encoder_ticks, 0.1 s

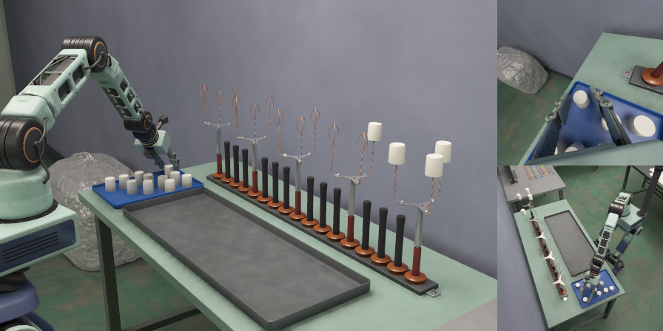R joints -29 63 -2 75 6 -2 -4, 733 366 54, 63 31 -71, 44 -90 0, 46. Torso joints 302. Base. Camera -505 -1156 696, 70 64 -32, 67 -74 -2
1721,2764,2031,2900,2116,2022,2008,46,302,0,0,2048

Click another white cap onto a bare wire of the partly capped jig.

1720,2777,2030,2895,2116,2015,2008,46,302,0,0,2048
